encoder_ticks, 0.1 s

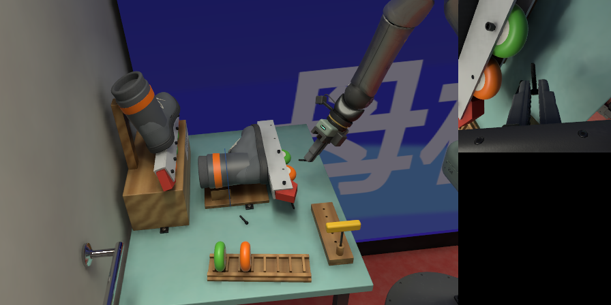R joints 5 32 -24 134 119 32 -83, 490 -150 107, 57 5 -82, -66 -57 -49, 9. Torso joints 582. Base. Camera 750 792 833, -2 -81 -58, -99 8 -7
2103,2414,1771,3568,3405,2416,1108,9,582,0,0,2048

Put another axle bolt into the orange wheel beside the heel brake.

2183,2369,1829,3559,3251,2424,1371,0,582,0,0,2048
